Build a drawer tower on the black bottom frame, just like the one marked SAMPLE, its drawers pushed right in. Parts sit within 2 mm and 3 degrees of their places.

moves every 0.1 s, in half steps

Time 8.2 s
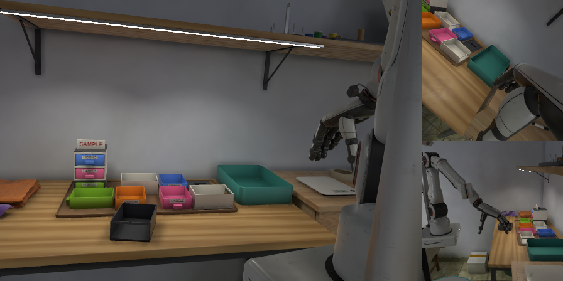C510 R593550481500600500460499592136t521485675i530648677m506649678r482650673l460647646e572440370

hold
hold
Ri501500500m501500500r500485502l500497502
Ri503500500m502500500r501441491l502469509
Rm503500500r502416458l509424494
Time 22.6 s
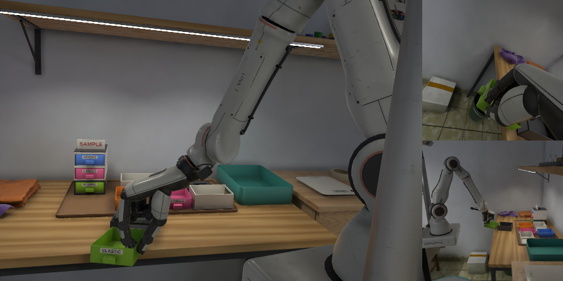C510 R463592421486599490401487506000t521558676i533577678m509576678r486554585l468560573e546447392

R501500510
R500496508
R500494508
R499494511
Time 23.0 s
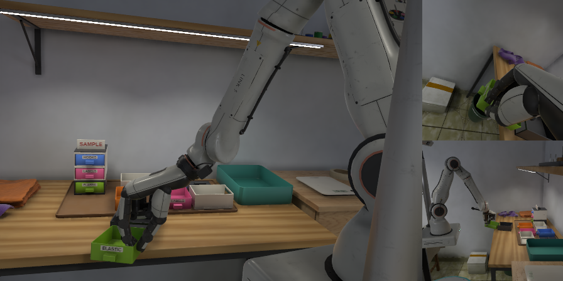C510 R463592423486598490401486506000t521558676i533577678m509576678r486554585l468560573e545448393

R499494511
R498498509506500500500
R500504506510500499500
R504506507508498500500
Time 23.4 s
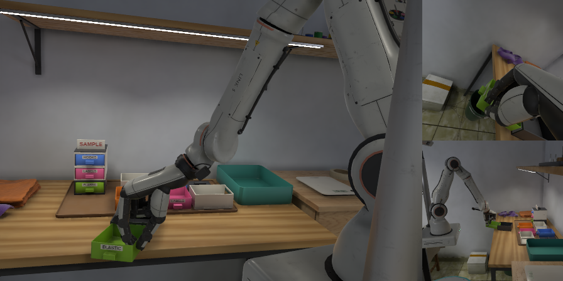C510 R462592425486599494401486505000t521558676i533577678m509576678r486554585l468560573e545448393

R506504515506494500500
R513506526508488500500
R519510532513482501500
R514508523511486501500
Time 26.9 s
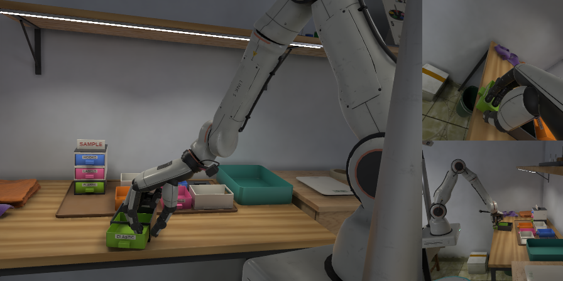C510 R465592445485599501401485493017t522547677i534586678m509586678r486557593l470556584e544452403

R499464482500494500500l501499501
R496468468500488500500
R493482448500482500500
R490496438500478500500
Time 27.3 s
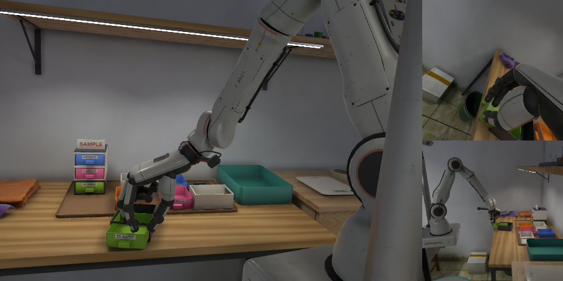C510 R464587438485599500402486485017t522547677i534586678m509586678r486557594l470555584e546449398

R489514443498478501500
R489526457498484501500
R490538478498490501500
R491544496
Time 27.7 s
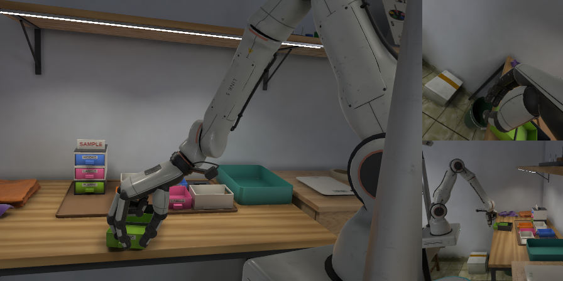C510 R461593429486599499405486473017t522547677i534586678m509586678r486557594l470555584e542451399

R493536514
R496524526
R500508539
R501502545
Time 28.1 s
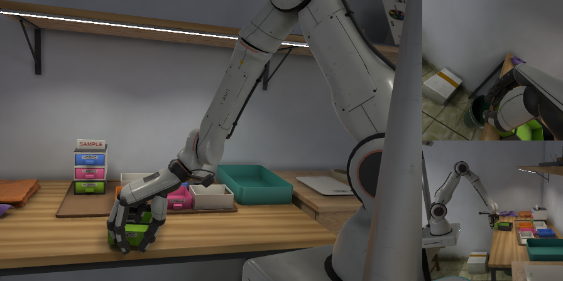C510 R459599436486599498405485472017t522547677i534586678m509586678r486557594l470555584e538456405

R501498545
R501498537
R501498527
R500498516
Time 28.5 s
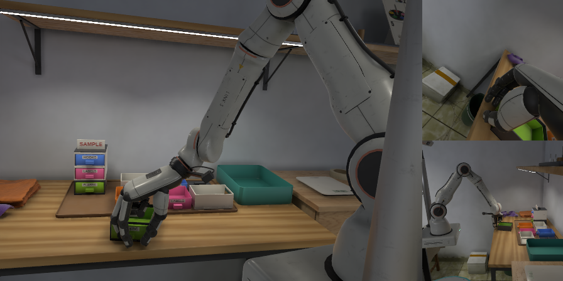C510 R459599443485599498405485472017t522547677i534586678m509586678r486557594l470555584e538459409

R502498508
hold
hold
R502482493502504499500t500497500i500503500m499502499
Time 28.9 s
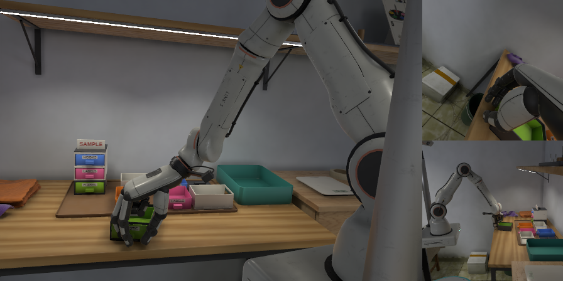C510 R459598443486599498405486473018t522547677i534586678m509587678r486557594l470555584e538459410

R501462489502510499500t500492500i500508500m499508499
R499436490502516499500t500487500i500513500m499514500
R500418492501522498500t500483500i500516500m500516500
R499402496503526497500t500482500i500517500m501517500
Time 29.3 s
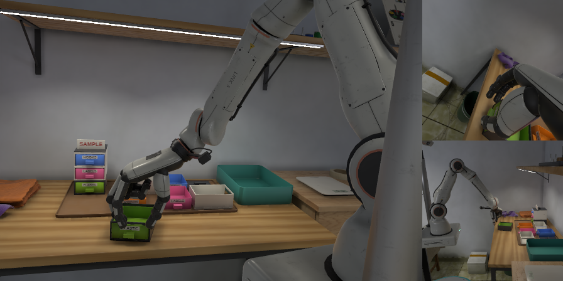C510 R459584442487599501402487486049t522532677i534602678m508603678r486557594l470555584e544451400

R499396498503528497500t500482500i500518500m501516500
R501398502501528498500t500482500i500518500m500517500
R504404509501528498500t500482500i500518500m500517500
R512418524503530497500t500482500i500517500m500517500
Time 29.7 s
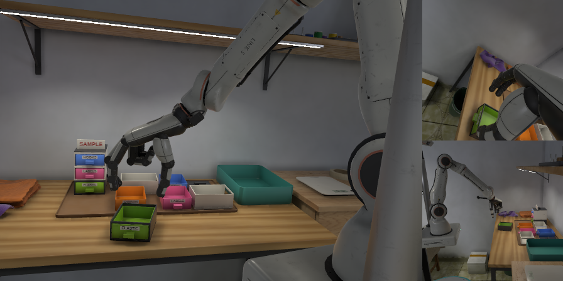C510 R460563443489599505401488508094t521509677i534625679m509624678r486557594l470555584e556443384

R521434542503532497500t500487500i500512500m500513500
R533456562501532496500m500507500
R543472580501534496500
R547480587503536495500
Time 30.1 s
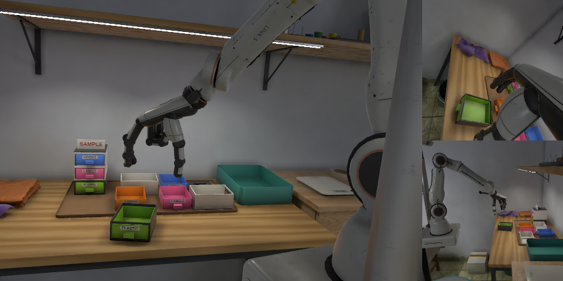C510 R467554458493599508406491533114t521499677i534634679m509634678r486557594l470555584e562441378

R548482589503536495500
R548484591503536495500
R548486591503536495500
R548492589503536495500
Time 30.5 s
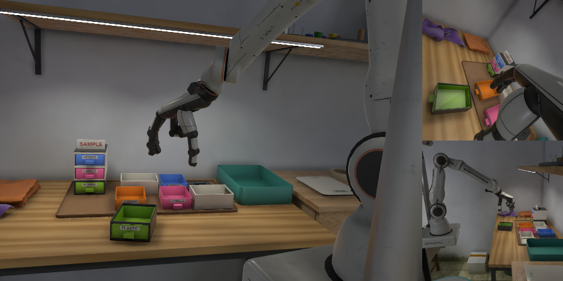C510 R478551477499600509418493558114t521499677i534634679m509634678r486557594l470555584e561442381

R550498588502536493500
R552508588502536493500
R554516587503536495500
R555522583503536495500
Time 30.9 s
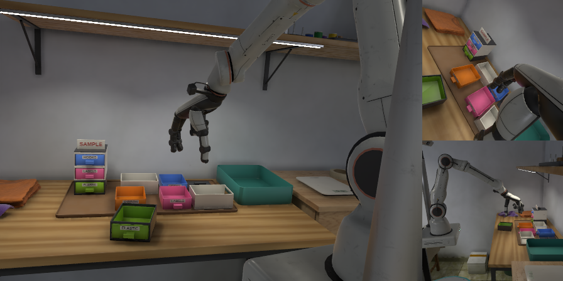C510 R489553496504600508437496578114t521499677i534634679m509634678r486557594l470555584e559444388

R557526582500536494500
R557528584500536494500
R557530584500536494500
R554534579500534494500
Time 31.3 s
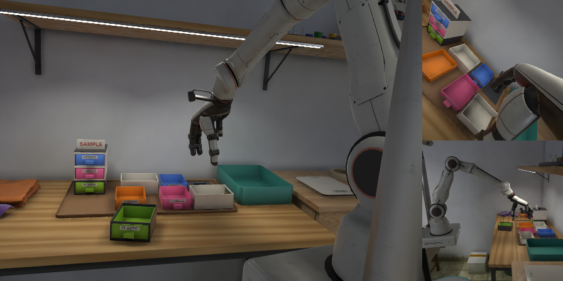C510 R501559514509600504461500592114t521499677i534634679m509634678r486557594l470555584e555448399

R550540572500530494500
R536554553503524495500
R524568535503516497500
R510576514501508498500
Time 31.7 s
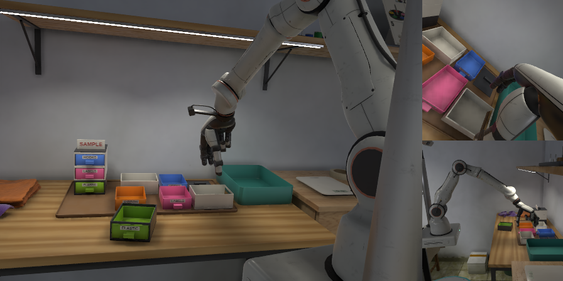C510 R508571525511599502476501597114t521499677i534634679m509634678r486557594l470555584e551454411

R502574501
R499558496
R501538496
R501520498
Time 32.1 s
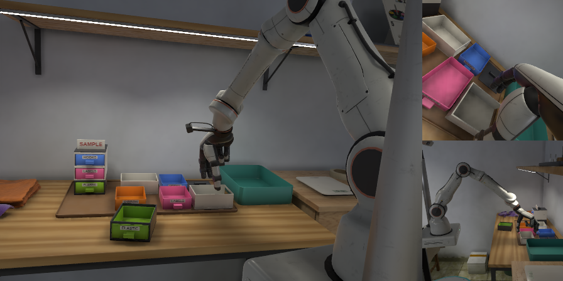C510 R507582525512599502476501597114t521499677i534634679m509634678r486557594l470555584e548458416

hold
hold
hold
R501510498
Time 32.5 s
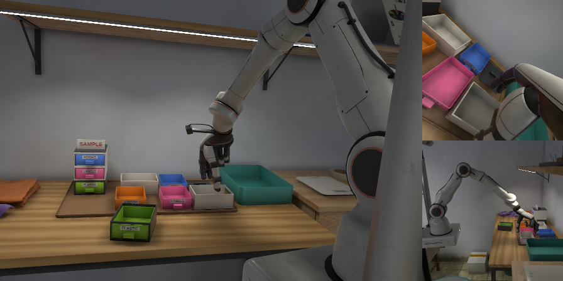C510 R507583525512599503476500597114t521499677i534634679m509634678r486557594l470555584e548459416

R501524498
R501534498
R502532499
R502526499
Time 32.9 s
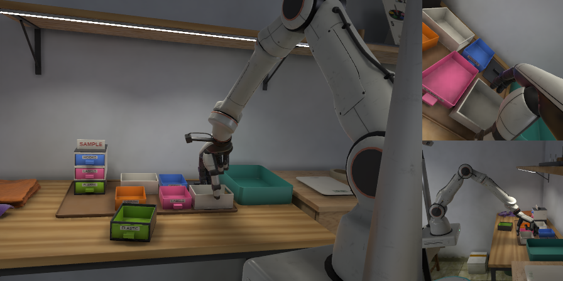C510 R507590525512599503476501597114t521499677i534634679m509634678r486557594l470555584e547461419

R501520498
R501510498
hold
hold
Rt500502500i500499500m500497500
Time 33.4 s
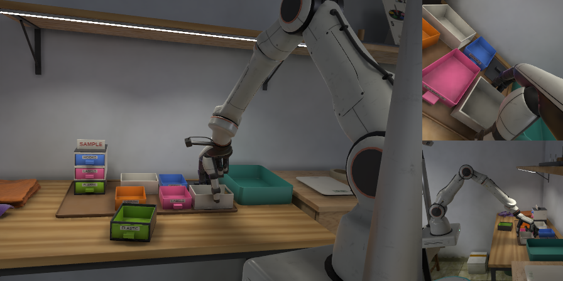C510 R507592525512599503476500597114t521499677i534634679m509634678r486557594l470555584e546462420

Rt500508500i500494500m500491500
Rt500512500i500490500m500488500
Rt500511500i500490500m500490500
Rt500503500i499501500m500498500
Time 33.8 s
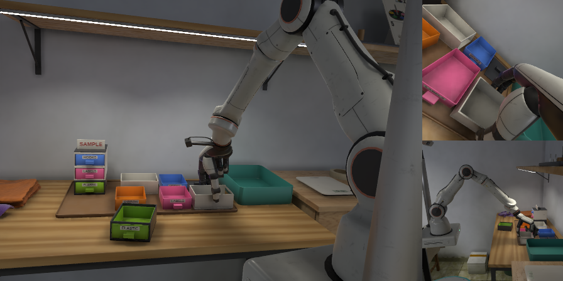C510 R507592525512599503476500597100t522505677i534626678m509626678r486557594l470555584e546462420

Rt500516500i499497500m500494499r500501497l500501497
Rt501528500i499491501m500488499r500500496l501500496
Rt501531499i499487500m500485498r500500496l501501496
R502496499t501531498i499485500m499482498r500500496l501501496
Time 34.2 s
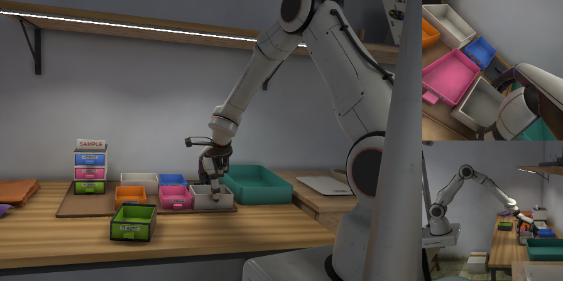C510 R508592525512599503476500597098t522508677i534627678m509627678r486557589l470556580e546462420

R502486499r500500496
R504470501r500501496l500501497
R507452502t501531498m500482498r500501496l500501497
R509442504
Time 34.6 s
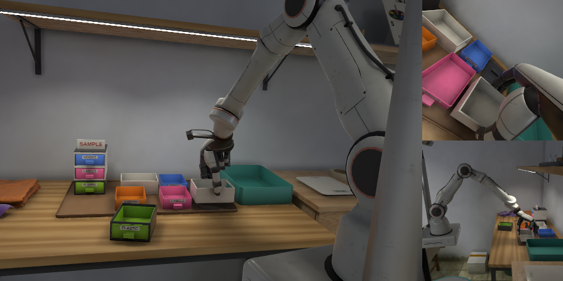C510 R508585526512599503476500597098t522507677i533627678m509626678r486558584l470558576e548460418

R509442504501500502500r499501496l500501497
R507454502
R504472501
Rt500531498r500502498l500501498
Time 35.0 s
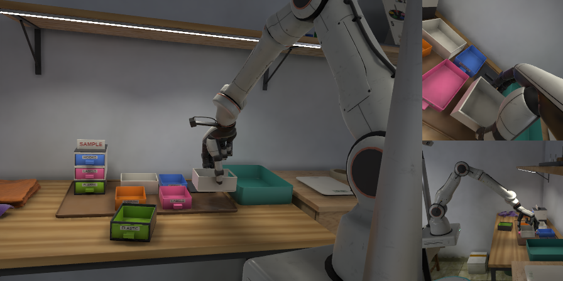C510 R509577526512599503476500597098t522507677i533627678m509626678r486558581l469558574e550457414

R501498498
hold
Rr499502499
hold
R496496493500506500500
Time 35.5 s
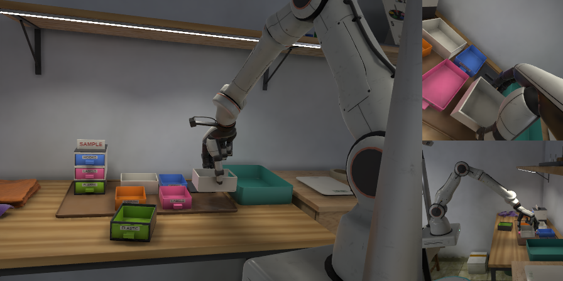C510 R509577526512599503477500597098t521507677i533627678m509626678r485561580l469559572e550457414

R485494483500514500500
R472492472499524498500
R464490464501530498500
R458486459501534498500
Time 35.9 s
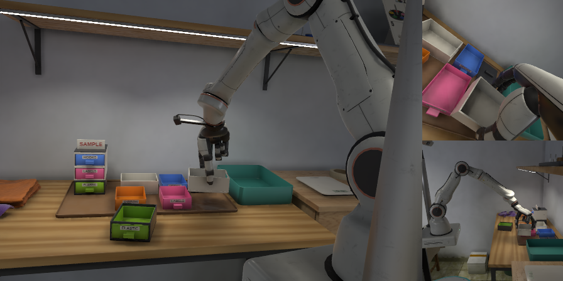C510 R503576520512599501496499600098t521507677i533627678m509626678r485561580l469559572e546456412

R458486459499536498500
R456488458499538498500
R455490456499538498500
R455488456499536498500
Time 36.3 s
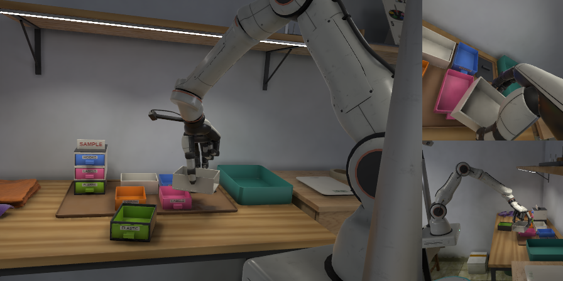C510 R493573510512599498525499597098t521507677i533627678m509626678r485561580l469559572e539458409

R456488458498536499500
R456490458498536499500
R457492455498536499500
R457492453498538499500
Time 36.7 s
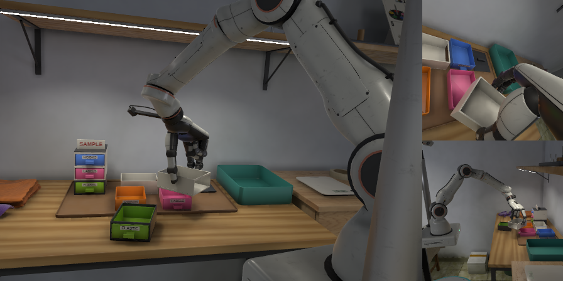C510 R483571501511599494550499586098t521507677i533627678m509626678r485561580l469559572e531461408

R459494455498538501500
R461498452498538501500
R463502452498536499500
R463504452498536499500
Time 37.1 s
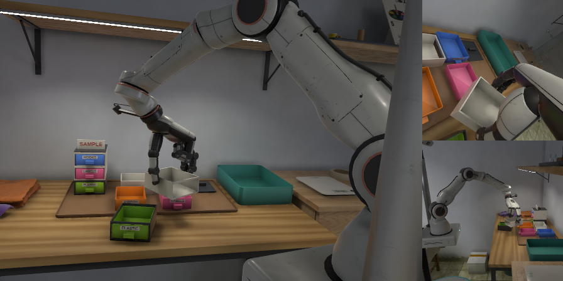C510 R474571491509599492573499568098t521507677i533627678m509626678r485561580l469559572e522468408

R463504452498536501500
R465504451498536501500
R464504449496538501500
R465504451496538501500
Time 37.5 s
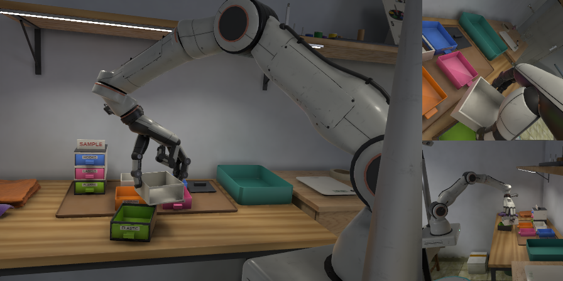C510 R465572480506599489589500545098t521507677i533627678m509626678r485561580l469559572e514475409

R463504452498536501500
R465504451498536501500
R466506455498538501500
R469508460496536501500
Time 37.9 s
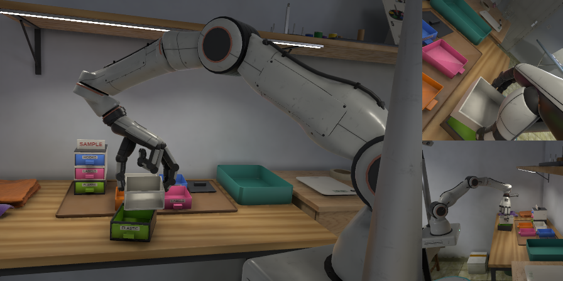C510 R457573470503599488598500518098t521507677i533627678m509626678r485561580l469559572e507484410

R477514469496528501500
R486514479498522501500
R493514487498514501500
R496510493
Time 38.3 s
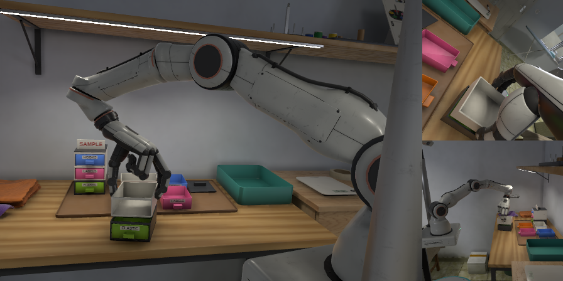C510 R453577466501599487600499503098t521507677i533627678m509626678r485561580l469559572e504492412

R501504498499502502500
R502498499
hold
hold
Ri500486500r500498503
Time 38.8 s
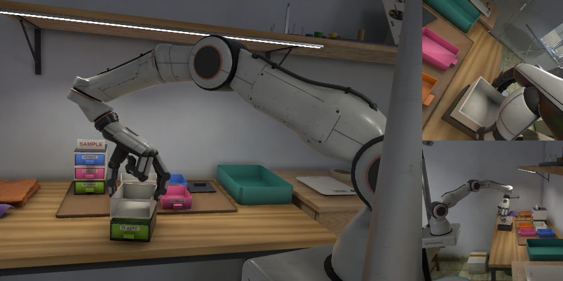C510 R453577466500599487600500503098t521507677i533627678m509626678r485561580l469559572e504492412

hold
Rr500498503
Rr500497502
hold
Rr500497502
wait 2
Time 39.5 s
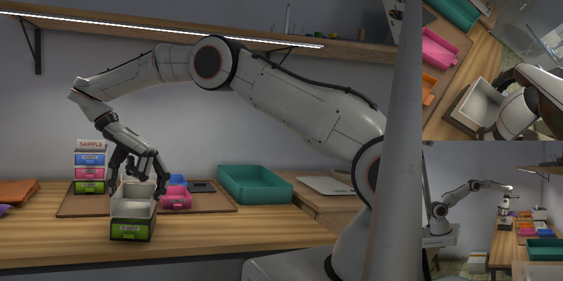C510 R453577466500599487600500503098t521507677i534627678m509626678r486555584l469559572e504492412

hold
R502504501
R503508503501500502500
R502510501
R502506499
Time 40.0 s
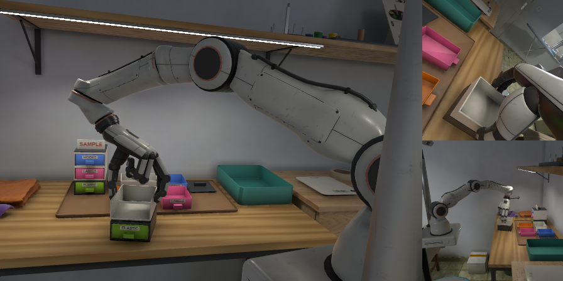C510 R453579467499599487600501503098t521507677i534627678m509626678r486555584l469559572e504493412

R504504499
R504504499
R504504499
R501504498
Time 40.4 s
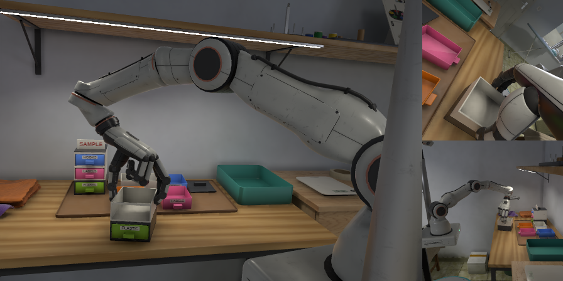C510 R453580467499599487600501503098t521507677i534627678m509626678r486555584l469559572e504493413

R501502498
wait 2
R503502497t500516500i500493500m500491499r500499501
Rt500501500i500500501m500499500r500500501
Rt500499500i500501500m500501500r500501500
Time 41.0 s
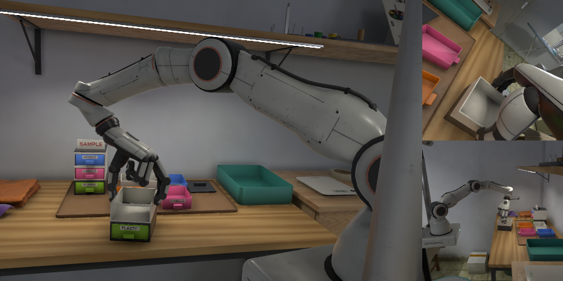C510 R453581467499599487600501503099t521506677i534627678m509627678r486555585l469559572e504493412

Rt500499500i500502500m500502500r500501499
Rt500499500i500502500m500502500
R502500499t500498500i500503500m500503500
Rt500493500i500506500m500507500r500500503l501498504
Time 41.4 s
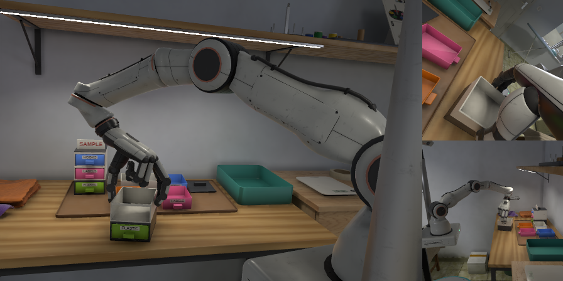C510 R453581467499599487600501503104t521504677i534630679m509630678r486555584l469559572e504494412

Ri500504500m500506500r500501505l500498504
Rr500500504l500497508
Rr500500503l500499505
R504490499r500500503l501500505
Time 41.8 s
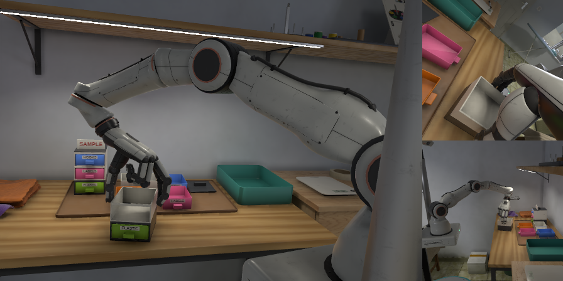C510 R453581467499599487600501503116t521498677i534635679m510635678r486556589l469556579e504494413

R502478499l501500502
R502462501502500499500r500501502l501500502
R505450505i499501499r500501502l500500502
R514446515502496499500l500500502
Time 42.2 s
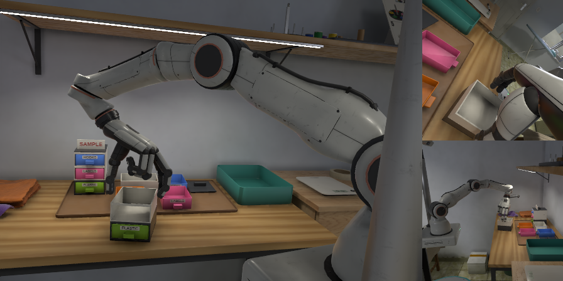C510 R453574467500599488600501503116t521498677i534634678m509635678r486556592l470556582e504491412

R526454528504492501500r500501502
R536470544508488500500l501499501
R546488558510484499500
R552504571510482499500
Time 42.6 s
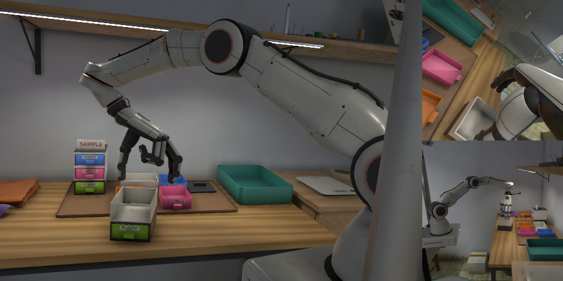C510 R460568477500600493599501512117t521498677i533635678m509635678r486557594l470556584e509484412

R553512577508484500500
R549520576508488500500
R545526577509492502500
R541534578506494500500
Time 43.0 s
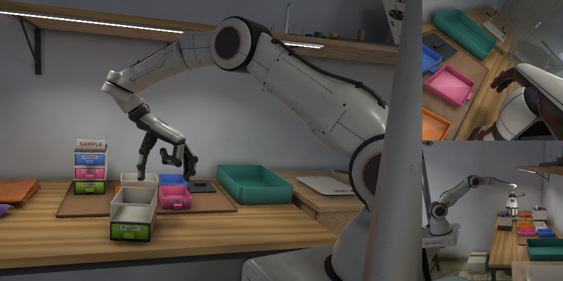C510 R471572495500600498598500522117t521498677i533635678m509635678r486557594l470556584e514483417

R538542575504496501500
R532548566504498501500
R524546554
R516540539
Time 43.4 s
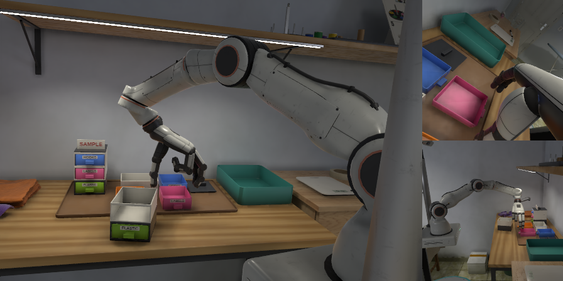C510 R477582509500600499597500524117t521498677i533635678m509635678r486557594l470556584e515492425

R510530522
R507518511
hold
hold
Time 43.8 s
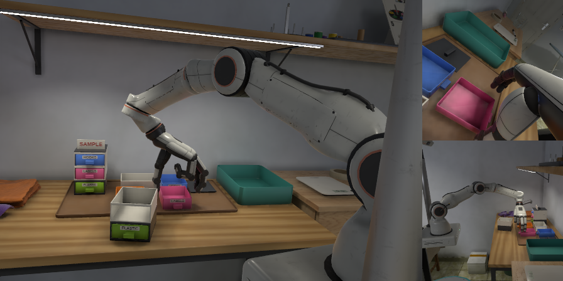C510 R479587513500600500597500524117t521498677i533635678m509635678r486557594l470556584e515495427

hold
hold
R502510499t500502500i500495500m499497500
R502522499t500505500m499495500
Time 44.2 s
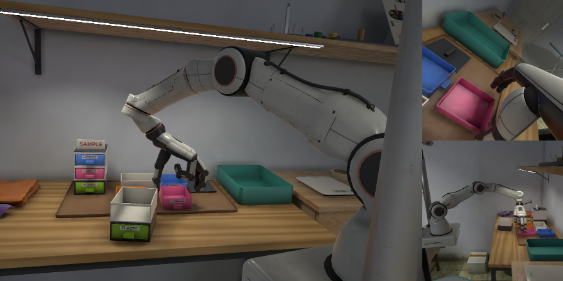C510 R479587513500600500597500523115t521498677i533634678m509635678r486557594l470556584e515495427

R502530499
R502530499i500497500m500498500r499500499
R502526499t500508501i500495501m500496500r499500497l500500498
R502518499t500501500i500500501m500499500r499500500l500500501
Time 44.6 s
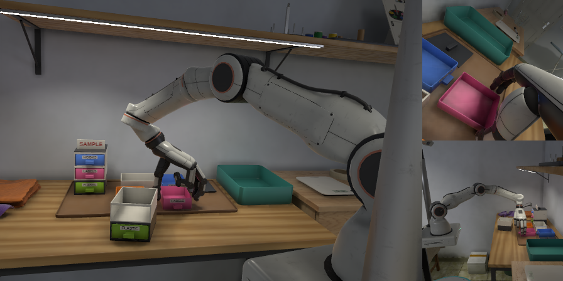C510 R478594513500600500597499523104t521504677i533629678m509630678r486557593l470556584e514499428

R502508499t500499500r500500501l500500501
hold
hold
hold
Rt500501499m500497500
